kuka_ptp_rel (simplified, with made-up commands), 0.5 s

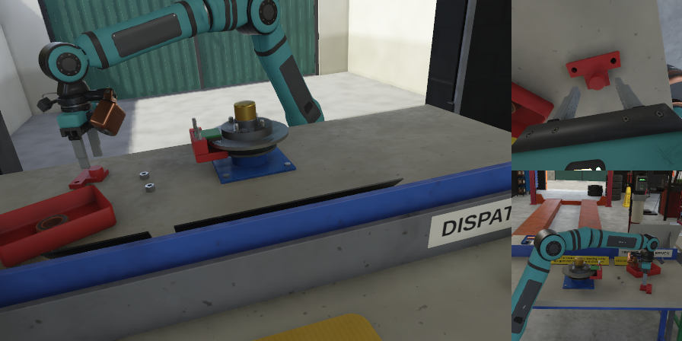R joints 77 21 79 0 79 -141, 236 -790 57, 0 0 -100, -89 45 0, 64. Camera 1168 -785 371, -82 38 -42, 45 89 -8

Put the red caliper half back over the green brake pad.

PTP_REL {A1 -0.03, A2 0.36, A3 3.33, A4 0.00, A5 -3.70, A6 0.03}
